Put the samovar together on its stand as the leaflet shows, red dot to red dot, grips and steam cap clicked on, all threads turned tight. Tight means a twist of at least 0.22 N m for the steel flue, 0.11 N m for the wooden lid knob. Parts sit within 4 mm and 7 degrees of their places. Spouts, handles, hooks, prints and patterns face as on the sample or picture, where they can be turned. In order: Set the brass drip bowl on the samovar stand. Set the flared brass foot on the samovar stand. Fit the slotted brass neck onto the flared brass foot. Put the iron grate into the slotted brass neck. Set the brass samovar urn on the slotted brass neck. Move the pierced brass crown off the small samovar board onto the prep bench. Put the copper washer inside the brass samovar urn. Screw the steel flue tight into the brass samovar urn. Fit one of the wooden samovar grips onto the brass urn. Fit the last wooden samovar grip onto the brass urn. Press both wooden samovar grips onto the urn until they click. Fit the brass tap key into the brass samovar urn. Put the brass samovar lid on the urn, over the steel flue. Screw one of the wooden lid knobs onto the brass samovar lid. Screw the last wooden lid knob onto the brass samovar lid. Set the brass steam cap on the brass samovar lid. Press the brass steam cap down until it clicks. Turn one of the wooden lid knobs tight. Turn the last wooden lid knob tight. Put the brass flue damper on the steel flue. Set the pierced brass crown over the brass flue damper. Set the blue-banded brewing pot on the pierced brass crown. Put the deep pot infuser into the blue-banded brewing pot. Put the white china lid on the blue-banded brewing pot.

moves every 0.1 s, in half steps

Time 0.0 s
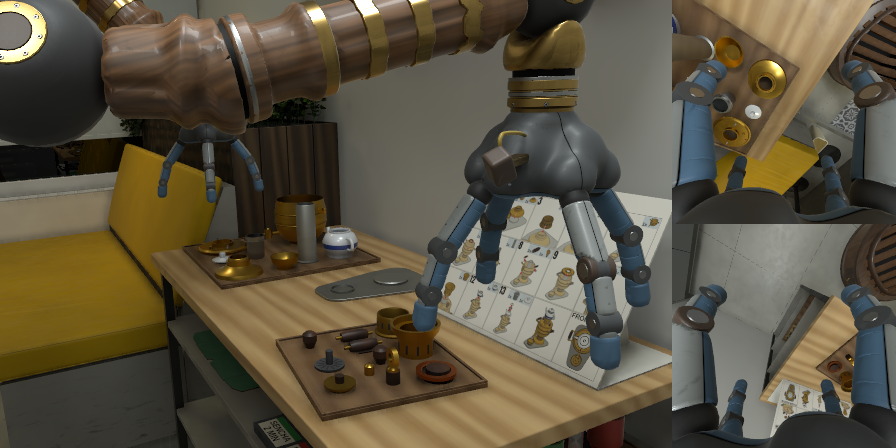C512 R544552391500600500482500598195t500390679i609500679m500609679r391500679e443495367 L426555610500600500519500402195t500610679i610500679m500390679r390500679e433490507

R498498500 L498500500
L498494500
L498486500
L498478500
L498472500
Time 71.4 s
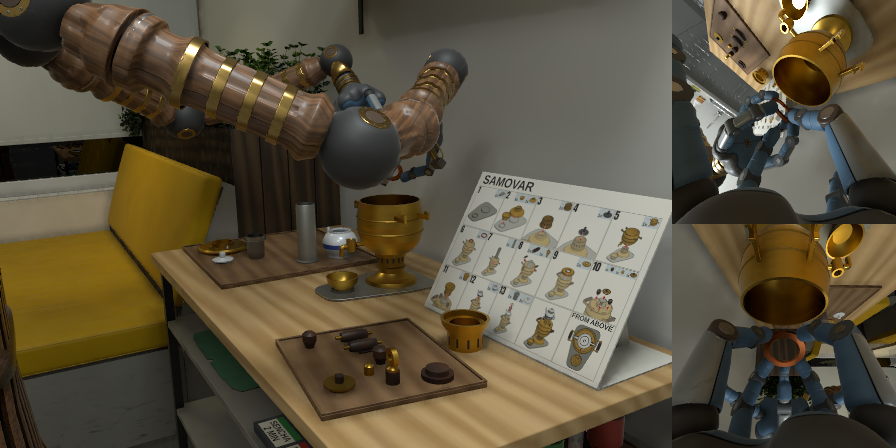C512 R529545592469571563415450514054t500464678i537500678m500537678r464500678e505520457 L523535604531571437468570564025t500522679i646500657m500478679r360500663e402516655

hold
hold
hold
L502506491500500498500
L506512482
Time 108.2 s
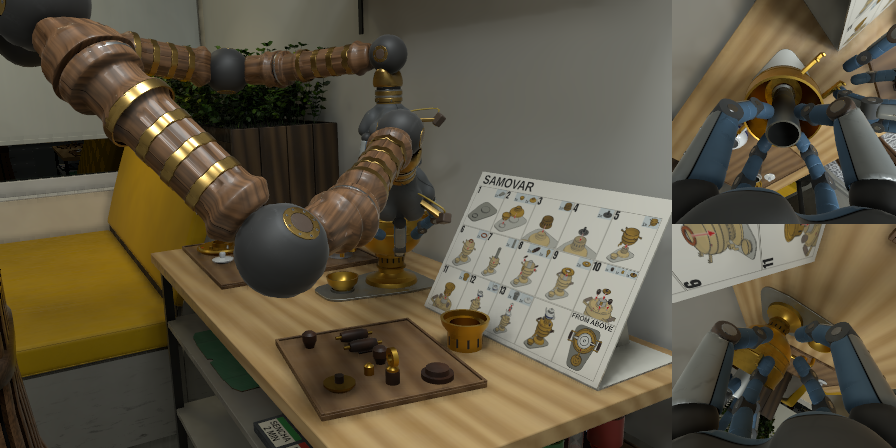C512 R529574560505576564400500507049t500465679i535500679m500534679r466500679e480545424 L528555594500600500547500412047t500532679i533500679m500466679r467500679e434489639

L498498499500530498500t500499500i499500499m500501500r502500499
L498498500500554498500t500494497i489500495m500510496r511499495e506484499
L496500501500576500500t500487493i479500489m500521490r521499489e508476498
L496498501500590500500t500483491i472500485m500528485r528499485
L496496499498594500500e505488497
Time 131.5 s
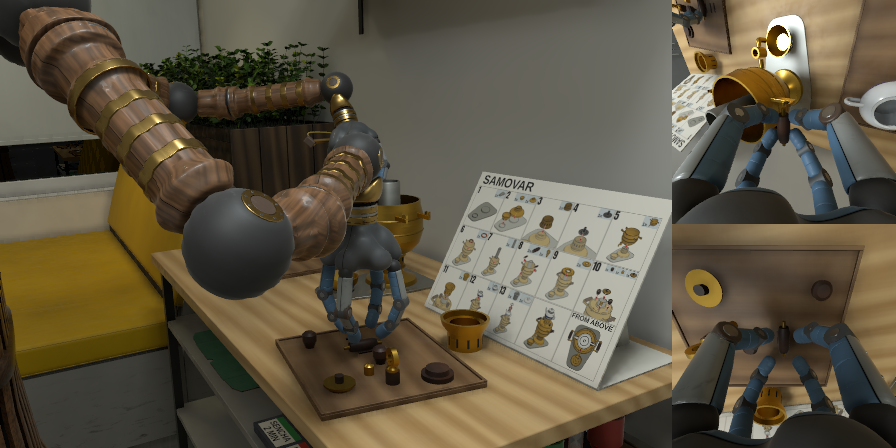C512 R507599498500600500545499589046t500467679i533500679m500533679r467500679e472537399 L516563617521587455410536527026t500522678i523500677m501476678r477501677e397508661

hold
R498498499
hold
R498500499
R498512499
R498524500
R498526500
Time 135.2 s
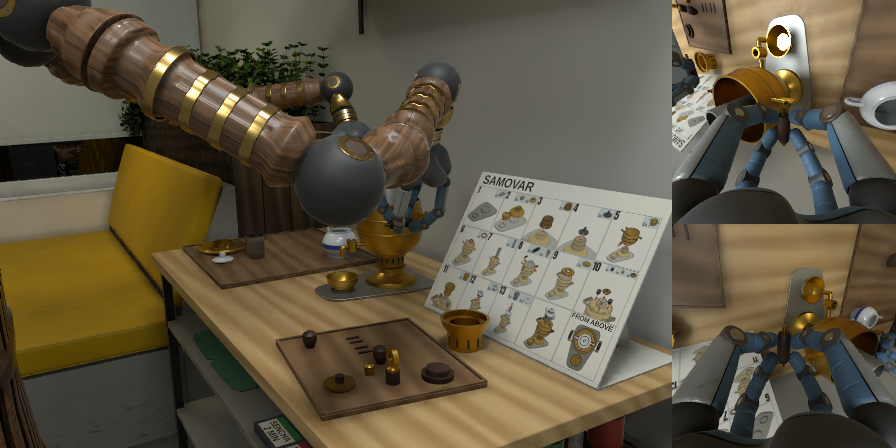C512 R532565553482591538538471588025t500476678i522502676m502521677r477498677e498527435 L516563617521587455410536527026t500522677i523500677m501476678r477501677e397508661

R529462569515498503500e526474556 Lt501494497
R527472563513500501500 Lt501494497i491507496
R523488552509500502500 Lt501494497
R516502541506498501500 Lt501494497
R510512524504500499500 Lt501494497
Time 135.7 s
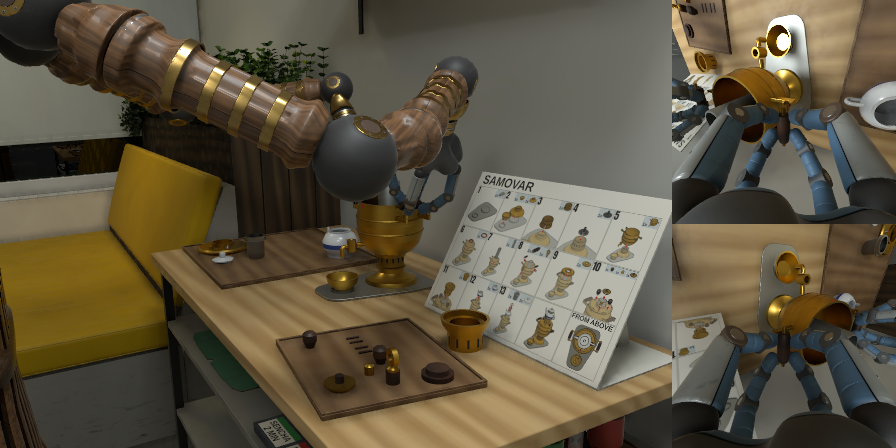C512 R538561569478587544537465586026t500476678i522502676m501521677r477498677e503522448 L516563617521587455410536527026t500522677i523500677m501476678r477501677e397507661

R504516507 Lt501494497
R498510500 Lt501494497i491507495
Lt501494497
Lt502494497
Lt502494497
Lt502494497
Lt502494497
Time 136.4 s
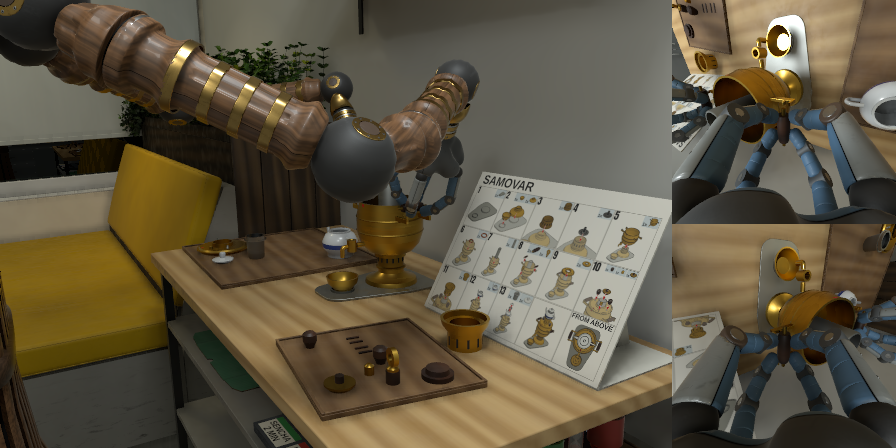C512 R539562569479587545538465586025t500477677i522502676m501521677r477499677e503523449 L516563617521587455410536527026t500522677i523500677m501476678r477501677e397507661

Lt502494497
Lt502494497
R496506501m492490494r508508496 Lt502494497
R499510502501498498500 L495502497t502494497
R501514506501496498500 L495506495t502494497
R502518508501496498500 L494510493500498498500t502494497
R502522508501498498500 L497514495t502494497
R499526506t500505499i492497496m499489495r509500496 L497518497500500500500t502494497
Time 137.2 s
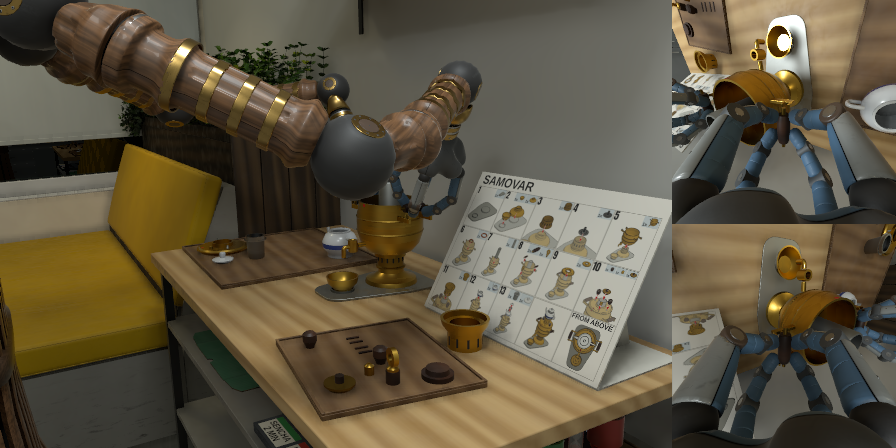C512 R540562570478587545535464587024t500479675i523503676m502523678r477500677e503522451 L515563616523586455411537526026t500522677i524500677m502477677r478501676e396509661

R499528506t500503499i494497497m499491496r507500497 L500520498t501495498i492504497m496507497r505496498
Rt500500501i498498499m499497499r502500499 Lt500498499i497502499m497503499r502498499
Rt500496503i499498500m499500500r498502501 L500504500t500501500i501500500m500499500r499501500
R495518505t500494503i500497499m498501499r497502500 L500502500t500502500i501500500m500499500r498500500
Rt500493503i501497499m498501499r497501500 Lt500502500i501500500m500498500r497500501
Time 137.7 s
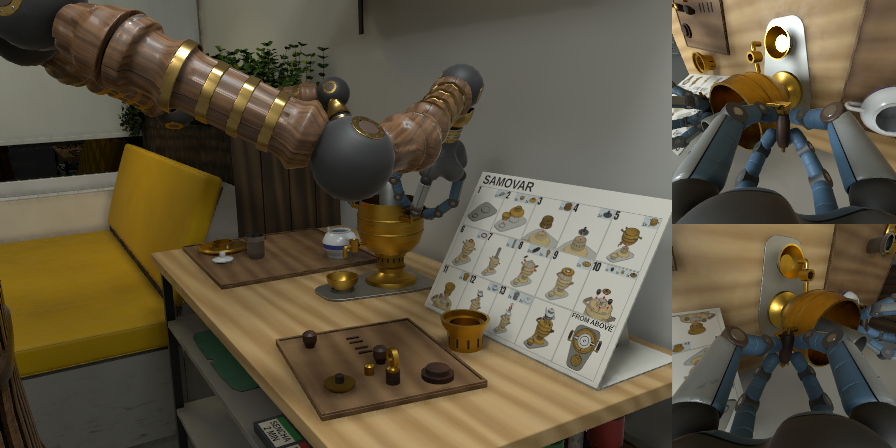C512 R541564569478587545535464587022t500483672i525507677m503525678r477499677e503523451 L515566616522586455411537526028t500524677i526499678m502476677r479502676e396510660

Lt500503500i502501500m500497500r496499501
R493510504t500493505i500496500 L499496502i502501499r495499501
R491492498500504500500t500492505 L498480509500500502500r495498501
R491476490500506502500t500491506i499497500e503494487 L499464513499500502500r496498501
R493480489 L500472508t500501500
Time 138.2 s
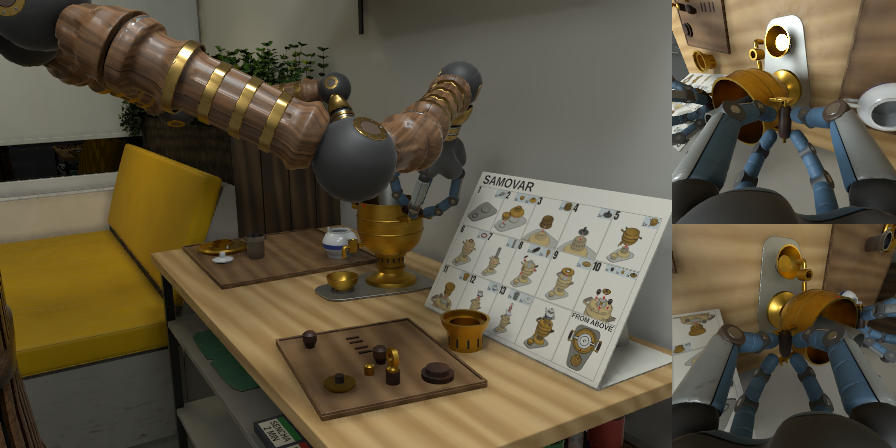C512 R540563569478587545537465586030t500476675i526503677m501525677r475500676e503522449 L515563618522587455410536526034t500526677i528500677m502473677r474501677e396508661

Rt500499500i500499500m500502500r498500500 Lt500502501i500500501m499499501r499500501
R497496495t500499500i502499501m500504501r497500501 Lt500503501i501500501m499498501r498500501
Rt500500501i502498502m499500501r498500502 Lt500500501i501500501m498500501r499499501
Rt500505502i496498502m499493501r505500502 Lt500493501i495500501m499506501r505499501
Rt500509501i491499501m499489500r509500501 Lt500489501i490500501m499511501r510500501
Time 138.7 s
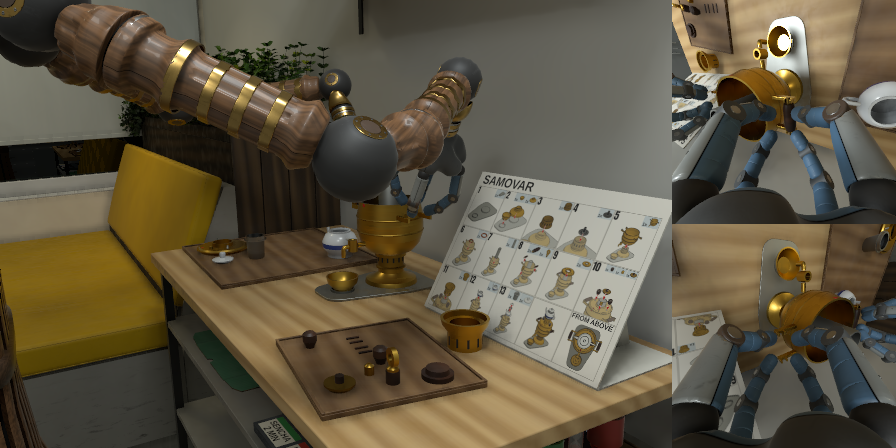C512 R540561568479587545538464586035t500473678i527501678m501527678r473500678e503522448 L516561618521586454410536526036t500528679i529500678m500472679r472500678e396507661

Rt500505500i495499500m500496500r505501500 L498498499t500493500i489500500m500507500r511500500
Rt500503498i494500497m500494497r506501497 Lt500495500i494500500m500507500r505500500
R498498499t500501500i498500500m500498500r502500500 Lt500498499i498500499m500503499r502500499
Ri499500500m500499500r501500500 Lt500494498i495500497m500508497r505500497
Rt500503499i495500498m500495498r505500498 Lt500491495i489500494m500512493r511500494
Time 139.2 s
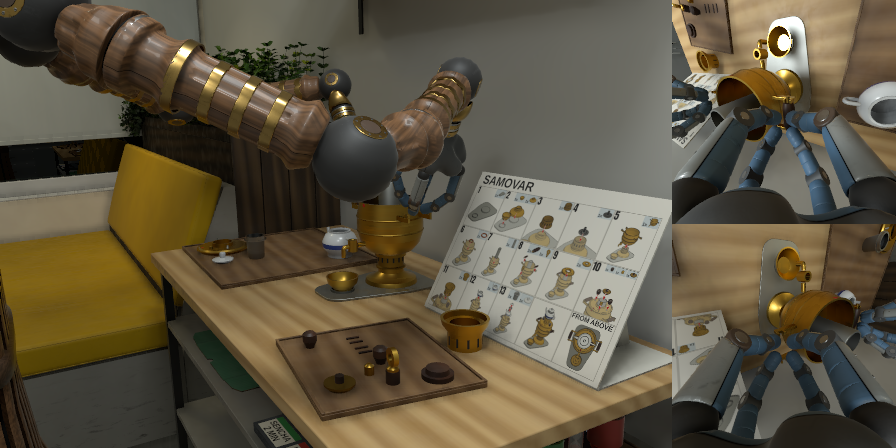C512 R540561568479587545538465586018t500480678i519500678m500518678r481500678e503522448 L515561618521586454410536526013t500517678i518500678m500484679r482500678e396507661

Rt500507496i489500494m500489494r511500494 Lt500500499i499500500m500501499r501500500
Rt500500501i501500501m500502501r499500501 Lt500500499i498500500m500502499r502500500
Rt500500501i500500501m500501501r499500501 Lt500501501m500501500r501500500
Rt500502499i497500498m500497498r503500498 Lt500497499i495500497m500505497r505500497
Rt500500501i501500502m500502502r498500502 Lt500494497i492500495m500509495r508500495
Rt500499500i501500501m500502501r498500501 Lt500503502i504500503m500495503r496500503
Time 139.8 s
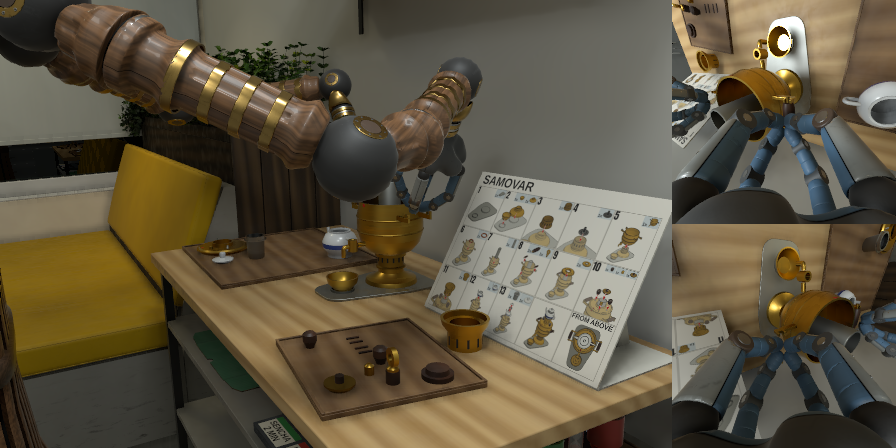C512 R540561568479587545538465586009t500485677i514500676m500513676r486500676e503522448 L515561618521586454410536526003t500512676i512500676m500490675r488500675e396507661

Rt500502499i497500499m500498499r502500499
Rt500499501i501500501m500502501r498500501
Rt500502500i497500499m500497499r503500499 Lt500502501m500497501
Rt500505498i493500496m500493497r507500497
Rt500499501i503500502m500502502r498500502
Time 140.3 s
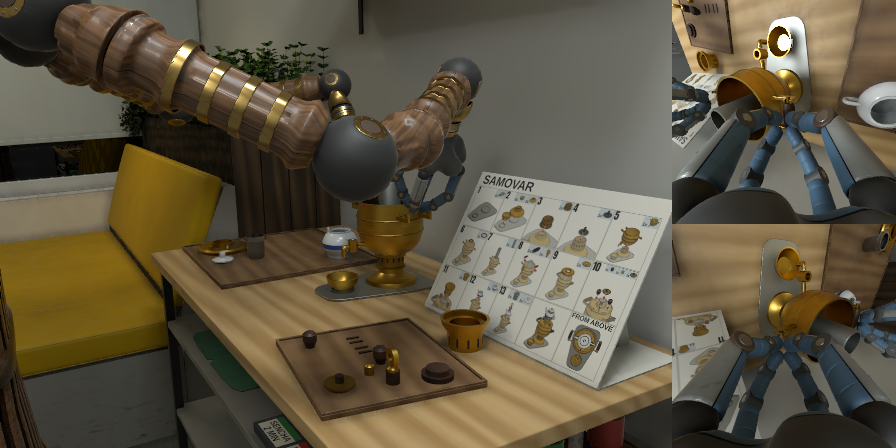C512 R540561568479587545538465586009t500485678i513500677m500514677r486500677e503522448 L515561618521586454410536526013t500516679i517500679m500484679r484500679e396507661

Ri505500503r496500503
Rt500497502 Lr498499501
hold
hold
R498484500498500499500
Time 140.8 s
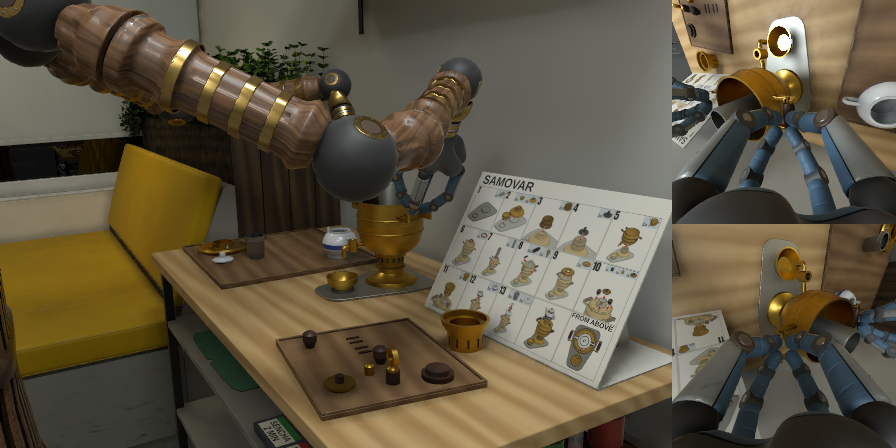C512 R540561568479587545538465586014t500483679i517500679m500516679r484500679e503522448 L515561618521586454410536526014t500517679i517500679m500483679r484500679e396507661

R500472502495500497500t500498500i503500500m500503500r497500500
R507468511488500495500t500492500i508500500m500509500r492500500
R513474520482500492500t500487500i513500500m500514500r487500500
R519478526474500488500t500487500i513500500m500514500r486500500
R524484531472500486500
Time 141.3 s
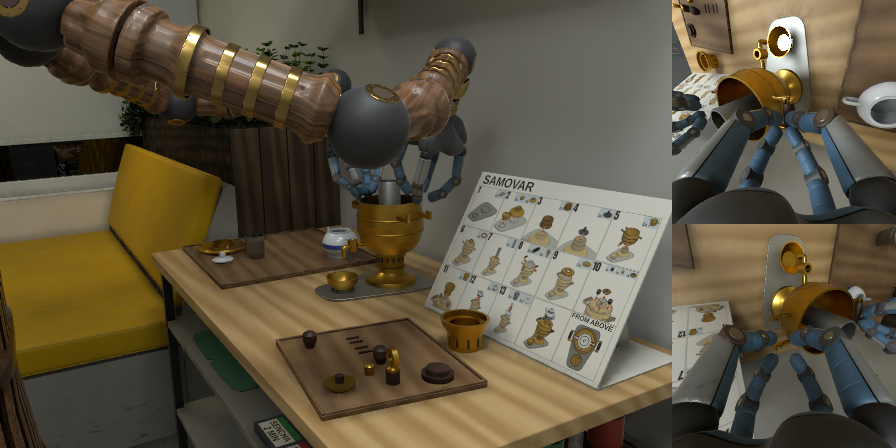C512 R543554571484593532536475590038t500471679i528500679m500528678r472500678e509511457 L515561618521586454410536526014t500517679i517500679m500483679r484500679e396507661

R524486533472500484500 Lr498500501
R521488530472500484500
R521490528474500486500e508436585
R521490526476500487500e501444582
R520490522481502488500
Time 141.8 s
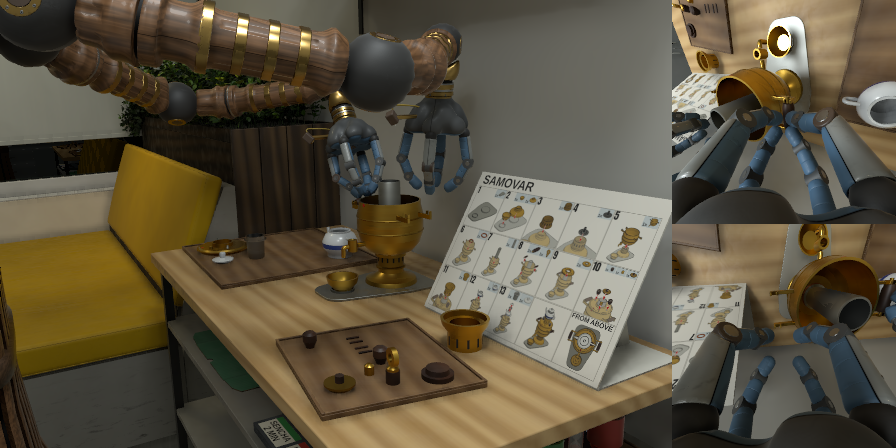C512 R551552579496600507533495594046t500467679i532500679m500533679r467500679e512494479 L515561618521586454410536526014t500517679i517500679m500483679r484500679e396507661

R517492521486502491500
R516492517493500496500 Lr497500501
R511494514
R508496506500500498500
hold
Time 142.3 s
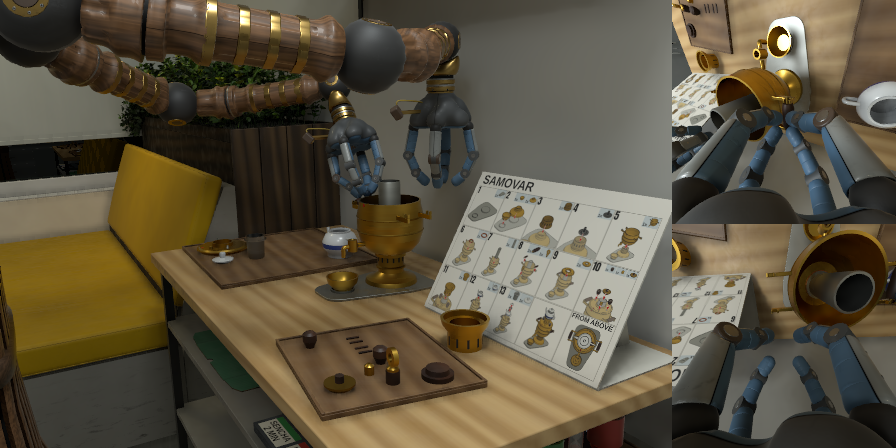C512 R555550584500600500534500594046t500467679i532500679m500533679r467500679e511489489 L515561618521586454410536526014t500517679i517500679m500483679r482500679e396507661

Lr499500500
hold
hold
hold
Lr500499500
R499498494 Lr501499500
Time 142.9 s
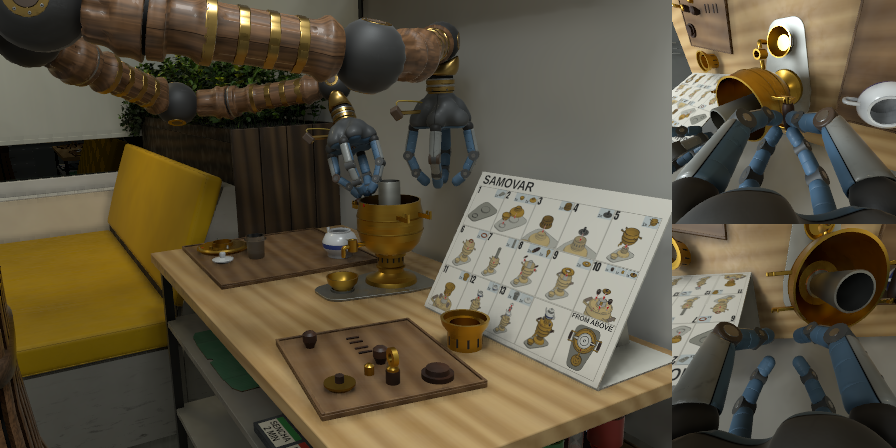C512 R555551584500600500534500594046t500467679i532500679m500533679r467500679e511489489 L515561618521586454410536526014t500517679i517500679m500483679r482500679e396507661

hold
Lr501500500
hold
hold
R500496502502510500500
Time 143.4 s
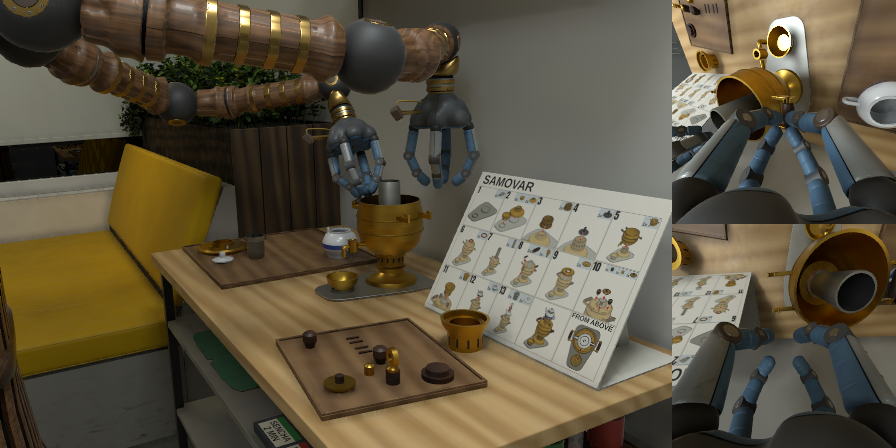C512 R555551584500600500534500594046t500467679i532500679m500533679r467500679e511489489 L515561618521586454410536526014t500517679i517500679m500483679r483500679e396507661

R501494506501522498500 Lr501500500
R502492510501534496500
R503492514503546495500 Lr501501500
R505490513505556497500e494496518
R505490513507562494500e496496517
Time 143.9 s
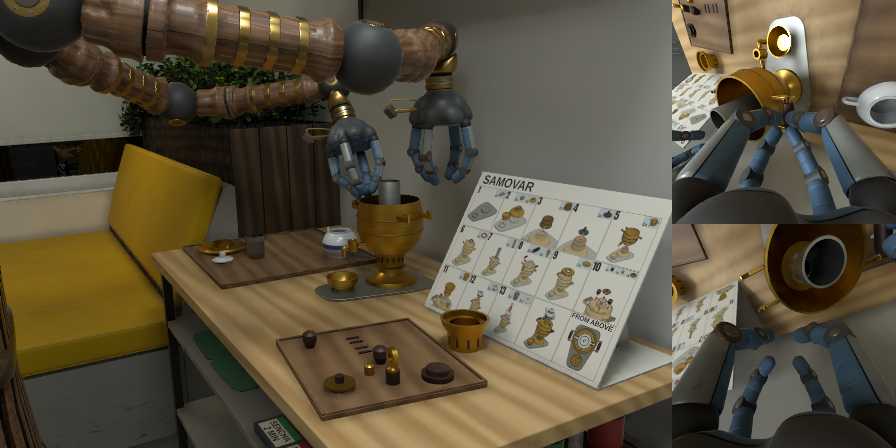C512 R557549587503600501561497579046t500467679i532500679m500533679r467500679e510489492 L515561619521586454410536526014t500517679i517500679m500483679r484500679e396507661

R503490514507564494500e494500518
R501492514507566496500
R505490513509566496500
R505490513509566496500 Lr499500500
R505490513512564497500
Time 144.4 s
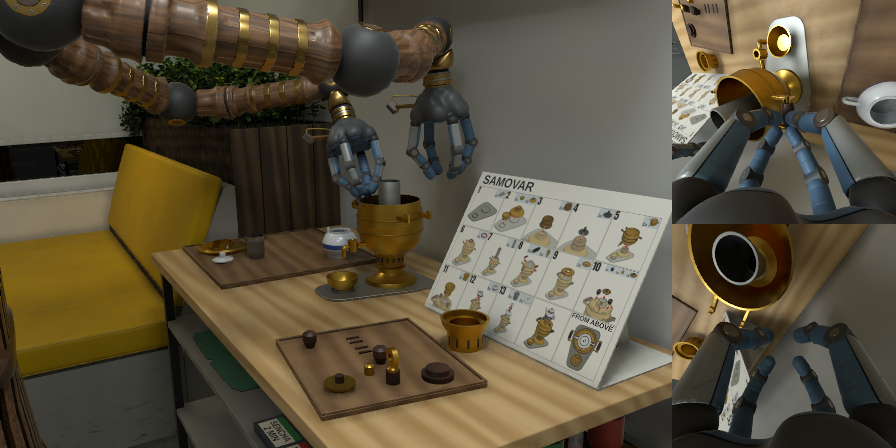C512 R559547592510599504597490521046t500467679i532500679m500533679r467500679e509490494 L515561618521586454410536526014t500517679i517500679m500483679r484500679e396507661

R503490514512564497500e493504516
R503490512510558498500e494498518
R503490512510552498500e494498518
R505492511510544498500
R505492511508534498500
